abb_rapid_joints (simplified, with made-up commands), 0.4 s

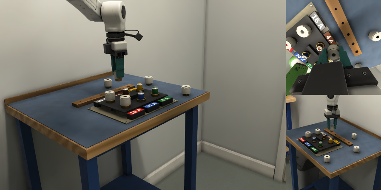R joints -23 91 115 114 -80 -66 -129, 643 -181 107, 0 0 -100, 59 -81 0, 34. Torso joints 528. Base. Camera 334 826 373, 20 -93 -32, -98 -20 -3
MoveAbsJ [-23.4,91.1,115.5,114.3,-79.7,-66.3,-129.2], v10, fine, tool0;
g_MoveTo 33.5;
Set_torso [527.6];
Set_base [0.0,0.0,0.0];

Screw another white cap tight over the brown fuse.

MoveAbsJ [-30.0,88.9,117.0,122.9,-73.6,-68.1,-162.4], v150, fine, tool0;
g_MoveTo 24.6;
Set_base [0.1,0.2,0.0];
